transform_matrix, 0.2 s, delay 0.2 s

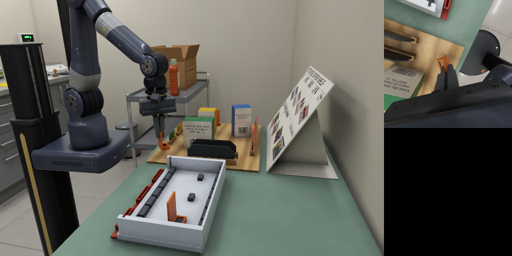R 380 -90 947, 1 0 -100, -84 -54 0, 3. Base. Camera 667 -911 1254, -20 93 -32, 98 20 -3
matrix: 0.545 -0.839 0.005 0.380 -0.839 -0.545 -0.001 -0.090 0.004 -0.003 -1.000 0.947; gripper: 0.003
base: 0.000 0.000 0.000

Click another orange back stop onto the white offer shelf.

matrix: 0.345 -0.938 0.006 0.431 -0.938 -0.345 0.001 -0.179 0.001 -0.006 -1.000 0.982; gripper: 0.000
